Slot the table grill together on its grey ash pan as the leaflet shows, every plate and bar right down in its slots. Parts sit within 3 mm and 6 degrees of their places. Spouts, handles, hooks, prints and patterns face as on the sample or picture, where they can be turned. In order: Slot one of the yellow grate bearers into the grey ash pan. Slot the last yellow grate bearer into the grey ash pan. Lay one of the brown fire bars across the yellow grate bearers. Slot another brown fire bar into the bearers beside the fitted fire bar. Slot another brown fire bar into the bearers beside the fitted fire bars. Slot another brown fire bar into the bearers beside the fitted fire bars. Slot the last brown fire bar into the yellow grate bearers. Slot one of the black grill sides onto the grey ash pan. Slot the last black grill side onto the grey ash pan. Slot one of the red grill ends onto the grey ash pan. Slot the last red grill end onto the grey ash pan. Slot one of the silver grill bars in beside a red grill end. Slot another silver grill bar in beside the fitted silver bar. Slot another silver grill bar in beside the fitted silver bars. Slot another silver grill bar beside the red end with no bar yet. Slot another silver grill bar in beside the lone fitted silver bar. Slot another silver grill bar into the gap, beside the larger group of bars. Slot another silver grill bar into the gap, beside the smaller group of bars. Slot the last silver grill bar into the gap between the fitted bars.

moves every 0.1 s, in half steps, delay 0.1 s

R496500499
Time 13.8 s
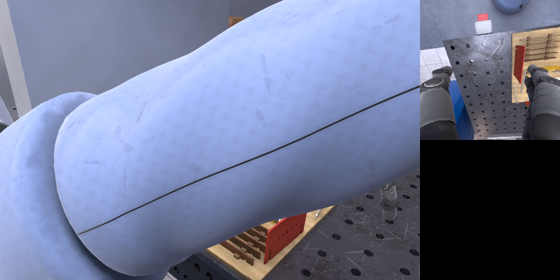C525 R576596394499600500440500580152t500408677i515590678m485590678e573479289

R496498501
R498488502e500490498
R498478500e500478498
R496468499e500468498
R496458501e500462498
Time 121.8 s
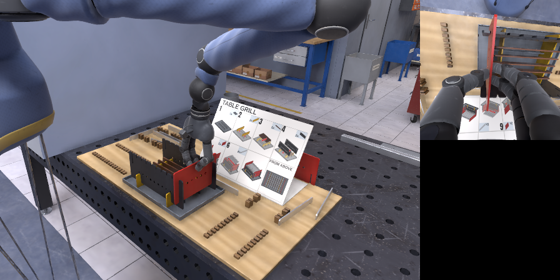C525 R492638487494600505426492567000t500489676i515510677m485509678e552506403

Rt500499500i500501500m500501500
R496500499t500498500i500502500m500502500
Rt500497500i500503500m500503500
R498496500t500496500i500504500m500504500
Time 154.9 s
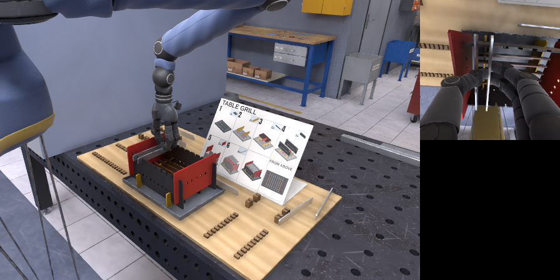C525 R460640525498600497574499433003t500486677i515511678m485511678e537500474

R499452530500514500500i500504500m500504500e495462505
R498454559498524500500t500498500i500503500m500503500e488466520
R498464581498534500500i500502500m500502500e480480533
R500476597500542500500e477488539
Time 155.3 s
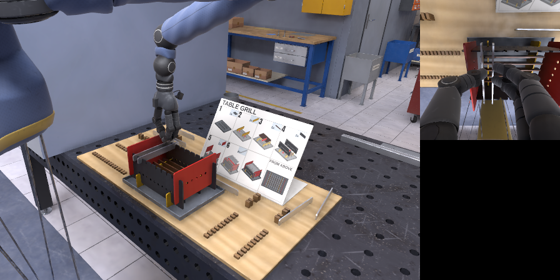C525 R461630531498600497567499426009t500483676i515515678m485515678e536493475

R503490602500544498500i500501500m500501500
R501502604500546498500
R502520598498544498500
R502534596498542498500
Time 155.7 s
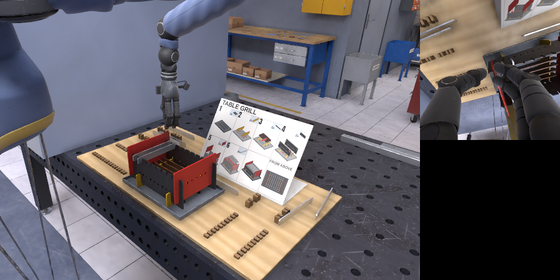C525 R462628554497600497538498408011t500482677i515516678m485516678e529493487

R502542596501542496500e457530560
R500544595501542496500
R500544593501540496500
R502546594501540496500
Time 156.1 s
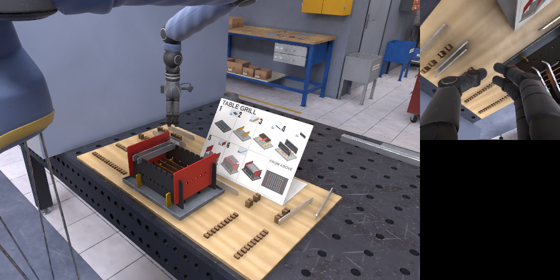C525 R463636576497600495506495400011t500482677i515516678m485516678e519500501

R504544594501542496500
R502544594500542498500
R502544596500540498500
R502544594501540496500
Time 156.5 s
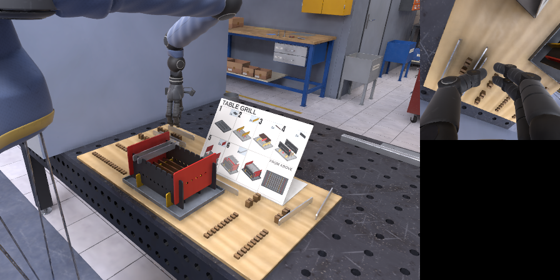C525 R464646597497600494474493404011t500482677i515516678m485516678e506511514

R502544594503542496500
R501542589502540498500
R503536580502534498500
R501532565503528496500
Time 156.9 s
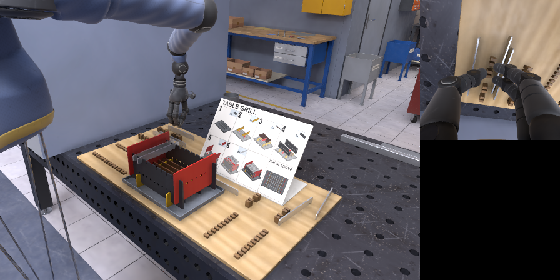C525 R465655618496600494446492416011t500482677i515516678m485516678e487523526

R501528541503520496500
R500526522503510496500
R501520508
R498512500502500498500
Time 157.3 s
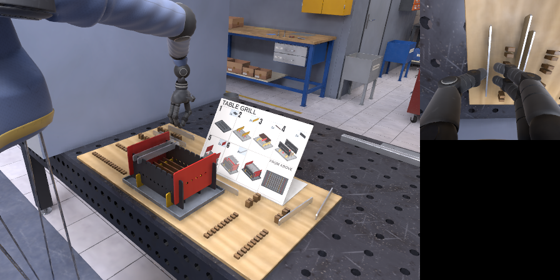C525 R466662629496600494433493426011t500482677i515516678m485516678e472531533

R498506498
hold
hold
hold
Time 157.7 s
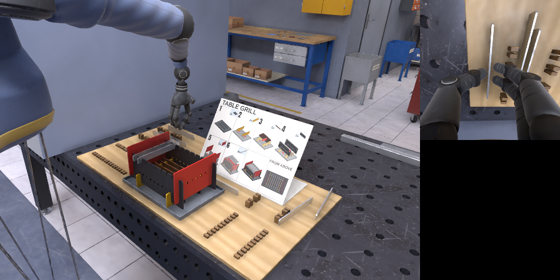C525 R466663629496600495433494426011t500482677i515516678m485516678e471532533

hold
hold
R497500495
hold
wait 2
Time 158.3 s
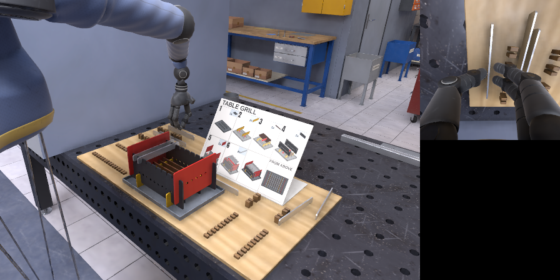C525 R466663629496600495433494426011t500482677i515516678m485516678e472532533

R498510498
R499522496
R497526495
R496522497500502500500
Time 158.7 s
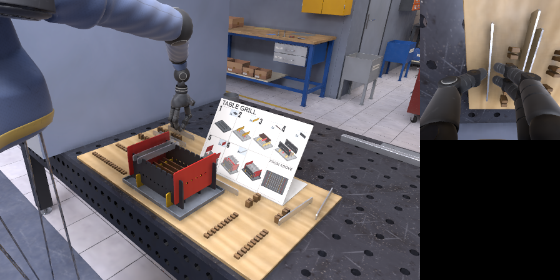C525 R466666629496600495433494426011t500482677i515516678m485516678e470534533

R496514497
R498506498
hold
hold
R498502498t500504500i500496500m500496500
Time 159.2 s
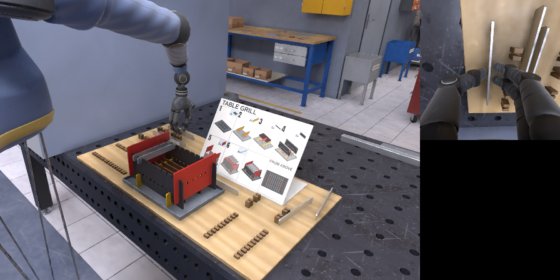C525 R466669629496600495432494427011t500482677i515516678m485516678e468536534

Rt500505500i500495500m500495500
R496502497t500505500i500495500
R496502497t500505500i500495500m500495500
Rt500505500i500495500m500495500
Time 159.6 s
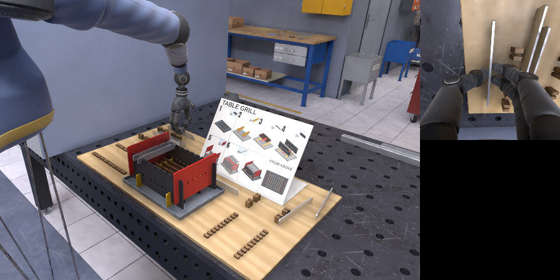C525 R466670629496600495432494427003t500487677i515512678m485512678e468536534

R498502498t500501500i500499500m500499500
Rt500505497i500496498m500497498
R497500495t500509495i500493496m500494496
Rt500512494i500491496m500491496
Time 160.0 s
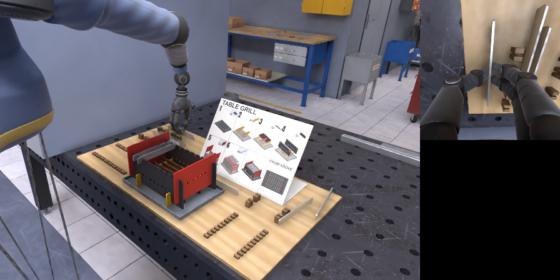C525 R466670629496600495432494427000t500488677i515511678m485511678e467537534

R496494497t500511495
R497476495
R498458489500496500500
R498450465500486500500e559452488
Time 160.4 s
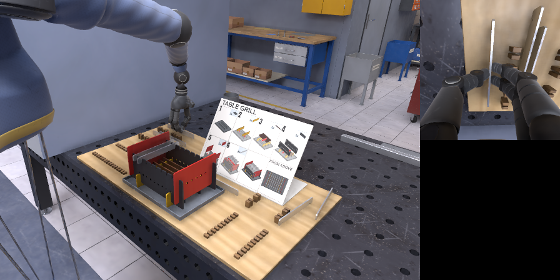C525 R465667629496600495433494426000t500489676i515510678m485510678e469535533

R495450436498476502500
R498450416498470502500
R495450410500464500500
R494454406500462500500
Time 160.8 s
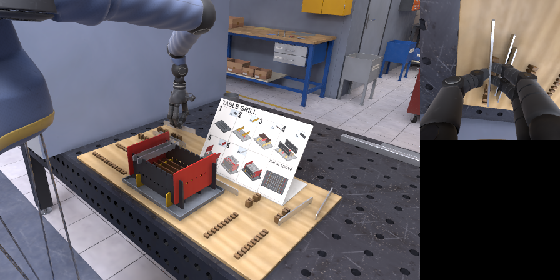C525 R465656615497600495448494415000t500489676i515510678m485510678e489523525

R492456403500462502500
R494456404500462502500
R494456404500462500500
R494454406500462500500e552448454
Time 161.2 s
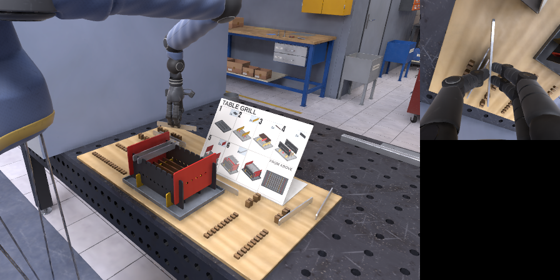C525 R464645594499600496475496403000t500489676i515510678m485510678e507512512

R494456406500462500500
R494456406500462500500
R494456402498462500500
R496456404500462502500
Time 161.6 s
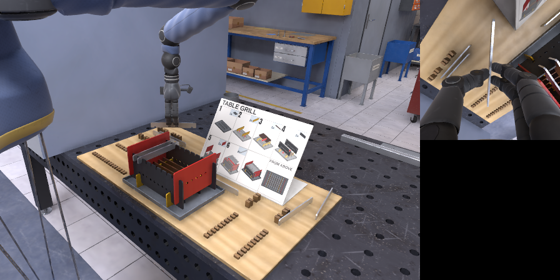C525 R463635573501600498504498400000t500489676i515510678m485510678e520501500

R496456404500462502500
R496460404500462500500e538464442
R492468403500462500500e536468441
R493482399500460500500e537480437
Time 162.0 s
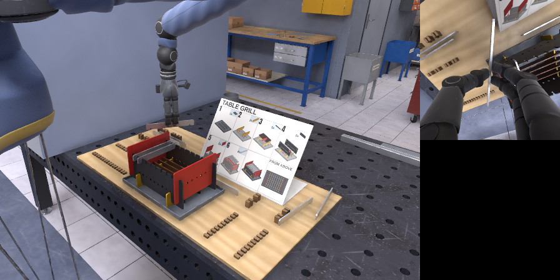C525 R462626552501600500532500405000t500489676i515510678m485510678e530494486

R495498396500460502500e535494435
R495516398500460502500e535508435
R496526402498462500500e530516444
R496526416498466500500e522514455
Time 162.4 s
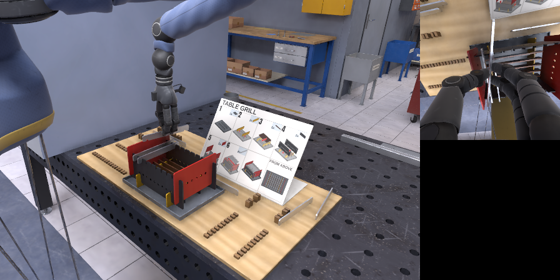C525 R461626529500600501560501420000t500489676i515510678m485510678e537492472

R495524432498472500500e519512461
R494522454498482500500e513514474
R496522475498492500500e509512481
R498518489e506508487
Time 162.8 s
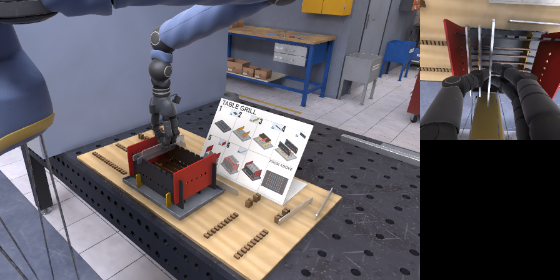C525 R461632516500600501573500432000t500489676i515510678m485510678e541496466

R499512496500500500500e503504492
R496504499
R496502499
hold
